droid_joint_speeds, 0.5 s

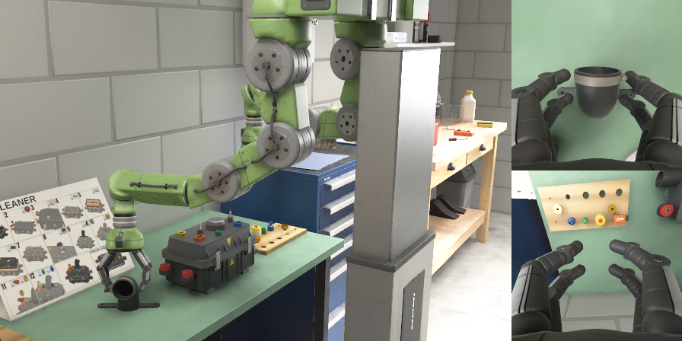R joints 18 -6 76 38 127 138 21, 513 -339 1034, -1 0 -100, 3 100 0, 33, tips 18 -25 146, 18 24 147, -18 24 146, -18 -24 146. L joints 8 -7 51 42 133 112 -9, 472 298 854, -12 16 -98, 81 59 0, 67, tips 18 42 146, 18 -41 146, -18 -41 147, -18 41 146. Torso joints 833. Base. Camera -584 1255 1480, 55 -80 -23, -82 -57 1

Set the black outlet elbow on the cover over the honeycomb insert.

[0.00, 0.00, 0.00, 0.00, 0.00, 0.00, 0.00, 0.74, 0.000, 0.000, 0.000, 0.000, 0.000, 0.000, 0.000, 0.000, 0.000, 0.000, 0.000, 0.000, 0.00, 0.01, -0.01, -0.01, 0.01, -0.01, 0.01, 0.64, 0.000, -0.022, 0.001, 0.000, 0.020, 0.001, 0.000, 0.022, 0.000, 0.000, -0.018, 0.000, 0.000, 0.000, 0.000, 0.000]
